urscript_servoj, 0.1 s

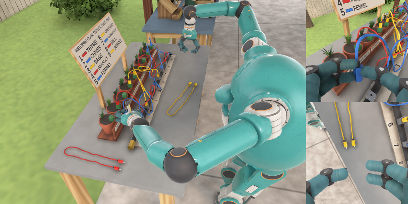R joints 51 103 -29 112 107 -93 50, 370 -423 225, 1 1 -100, 94 -35 0, 26, tips 0 -22 129, 12 21 131, -12 21 130. L joints 89 70 -88 105 -124 5 -60, 595 98 185, 59 -70 -41, -79 -61 -9, 6, tips 0 14 129, 12 -8 131, -12 -10 131. Torso joints 470. Base. Camera 198 843 933, 25 -72 -65, -96 -25 -8
servoj([0.8963, 1.8002, -0.5005, 1.9500, 1.8639, -1.6246, 0.8748]) # right
rq_move(202) # right
set_thumb([0.000, -0.022, 0.129]) # right
set_index([0.012, 0.021, 0.131]) # right
set_middle([-0.012, 0.021, 0.130]) # right
servoj([1.5454, 1.2298, -1.5446, 1.8308, -2.1598, 0.0852, -1.0521]) # left
rq_move(244) # left
set_thumb([0.000, 0.014, 0.129]) # left
set_index([0.012, -0.008, 0.131]) # left
set_middle([-0.012, -0.010, 0.131]) # left
set_torso([0.470])
set_base([0.000, 0.000, 0.0000])

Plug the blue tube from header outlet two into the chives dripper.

set_middle([-0.012, 0.022, 0.131]) # right
servoj([1.3638, 1.1062, -1.3826, 1.5957, -2.2197, -0.1386, -1.0656]) # left
rq_move(255) # left
set_thumb([0.000, -0.004, 0.117]) # left
set_index([0.012, 0.006, 0.122]) # left
set_middle([-0.012, 0.005, 0.122]) # left
